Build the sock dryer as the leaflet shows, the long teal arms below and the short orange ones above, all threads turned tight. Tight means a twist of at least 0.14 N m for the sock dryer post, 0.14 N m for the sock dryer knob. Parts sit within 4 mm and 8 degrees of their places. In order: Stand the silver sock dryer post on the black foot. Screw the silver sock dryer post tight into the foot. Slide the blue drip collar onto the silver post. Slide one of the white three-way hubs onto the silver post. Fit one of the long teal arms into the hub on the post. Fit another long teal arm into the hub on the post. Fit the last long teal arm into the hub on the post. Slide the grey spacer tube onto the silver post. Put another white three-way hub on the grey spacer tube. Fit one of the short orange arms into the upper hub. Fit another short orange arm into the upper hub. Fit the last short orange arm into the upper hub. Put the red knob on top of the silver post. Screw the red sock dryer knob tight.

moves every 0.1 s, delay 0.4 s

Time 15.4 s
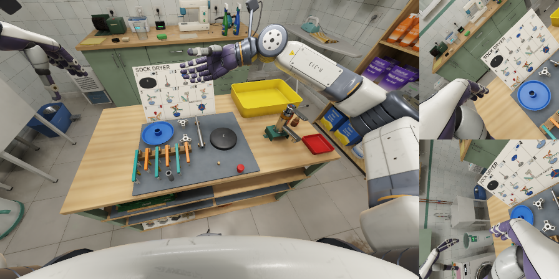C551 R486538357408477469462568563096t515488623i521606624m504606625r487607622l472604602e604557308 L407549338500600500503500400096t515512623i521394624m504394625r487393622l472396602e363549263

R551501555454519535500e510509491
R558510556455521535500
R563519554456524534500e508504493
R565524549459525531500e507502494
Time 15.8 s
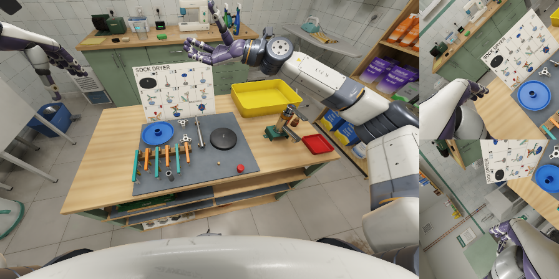C551 R498525375432429520436570531096t515488623i521606624m504606625r487607622l472604602e608561305 L407549338500600500503500400096t515512623i521394624m504394625r487393622l472396602e363549263

R567527543461525529500e505503495
R567529534463525527500e503501497
R564530525464525525500e503496498
R560530516464523523500e501496500
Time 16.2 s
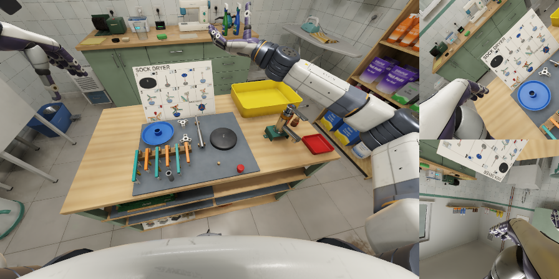C551 R524530400483440578413546517096t515488623i521606624m504606625r487607622l472604602e611563302 L407549338500600500503500400096t515512623i521394624m504394625r487393622l472396602e363549263

R552529507465520520500e499495502
R543530498464516517500e498493503
R533529490464512515500e497494503
R524529483464509513500e495493505
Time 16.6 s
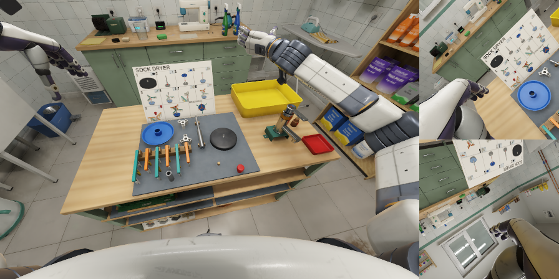C551 R553545413529489595408523531096t515488623i521606624m504606625r487607622l472604602e613562301 L407549338500600500503500400096t515512623i521394624m504394625r487393622l472396602e363549263

R516529478464505512500e494493506
R509526475466500510500
R504521472467496509500
R499517471469493509500
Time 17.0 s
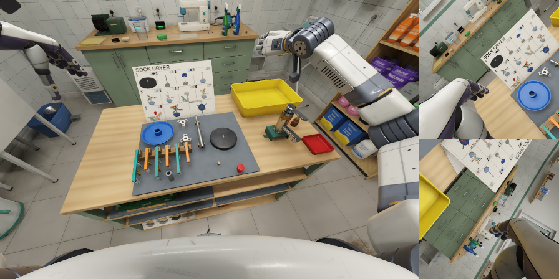C551 R571559411544544579410520539096t515488623i521606624m504606625r487607622l472604602e612560302 L407549338500600500503500400096t515512623i521394624m504394625r487393622l472396602e363549263

R497512471472491508500
R495508472475489508500
R495504474478488508500
R495500476481488508500
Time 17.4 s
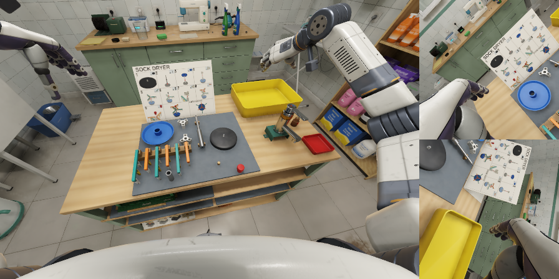C551 R574570399535580549407523528096t515488623i521606624m504606625r487607622l472604602e609557304 L407549338500600500503500400096t515512623i521394624m504394625r487393622l472396602e363549263

R496498478483489508500e493492505
R496496481486489507500
R497495483488490507500
R497495486491491506500
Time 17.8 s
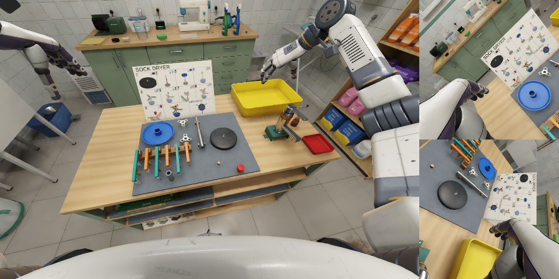C551 R571574387518596523402517505096t515488623i521606624m504606625r487607622l472604602e605555307 L407549338500600500503500400096t515512623i521394624m504394625r487393622l472396602e363549263

R499496490493493505500
R499497492495495504500
R500497495496497503500
hold
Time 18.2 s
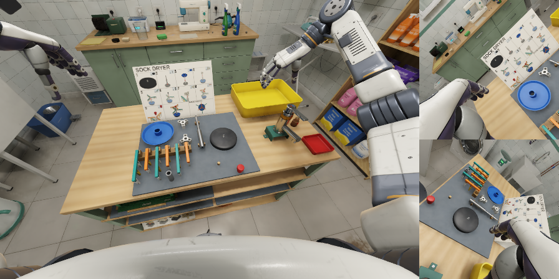C551 R569572378505600506401506488096t515488623i521606624m504606625r487607622l472604602e602554309 L407549338500600500503500400096t515512623i521394624m504394625r487393622l472396602e363549263

R500499499
hold
hold
hold
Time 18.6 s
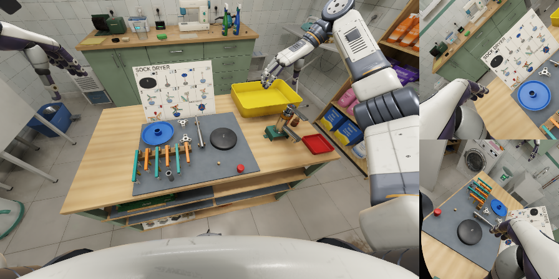C551 R568571375500600500402500481096t515488623i521606624m504606625r487607622l472604602e601553310 L407549338500600500503500400096t515512623i521394624m504394625r487393622l472396602e363549263

Rm500499500
Ri498500500m500488501r500494501l500499501
Ri496500500m500457488r500467498l502482507
Ri495500500m501442464r502438474l505451500
Rm502456455r502445453l507438474
Ri498500500m502480466r503470452l505457454
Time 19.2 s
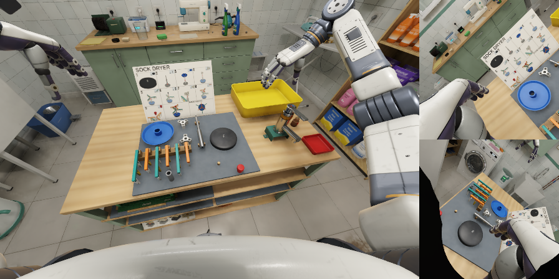C551 R568571375500600500402500481096t515488623i521606624m504606625r487607622l472604602e601553310 L407549338500600500503500400096t515512623i521394624m504394625r487393622l472396602e363549263

Rm501496485l503484459
Rm501498493r500499491l500499480
Rm500500495
Rr501500498l501500498 L504503501500502500500t500490501i500510501m500511500r500511500l500508504
